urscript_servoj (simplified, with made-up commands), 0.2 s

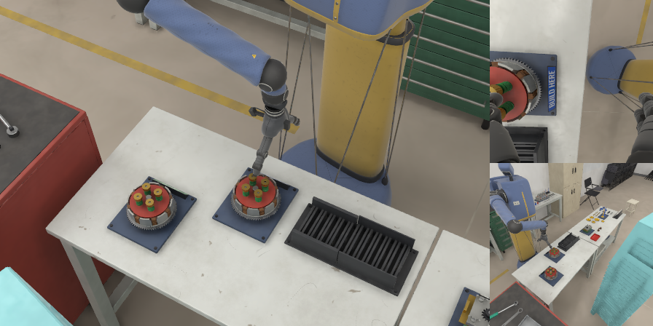R joints 87 9 -120 118 -64 -15 6, 478 61 112, -3 0 -100, -99 -17 3, 152, tips 0 -120 156, 15 119 160, -15 119 160. Torso joints 900. Base. Camera 1534 888 1749, -46 -42 -79, -65 76 -3
servoj([1.5137, 0.1609, -2.0871, 2.0608, -1.1213, -0.2647, 0.1072])
rq_move(0)
set_thumb([0.000, -0.120, 0.156])
set_index([0.015, 0.119, 0.160])
set_middle([-0.015, 0.119, 0.160])
set_torso([0.900])
set_base([0.000, 0.000, 0.0000])

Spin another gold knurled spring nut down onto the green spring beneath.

servoj([1.5104, 0.1538, -2.0748, 1.9967, -1.1191, -0.2031, 0.0492])
set_thumb([0.000, -0.113, 0.161])
set_middle([-0.015, 0.118, 0.160])
set_base([0.000, 0.000, 0.0001])
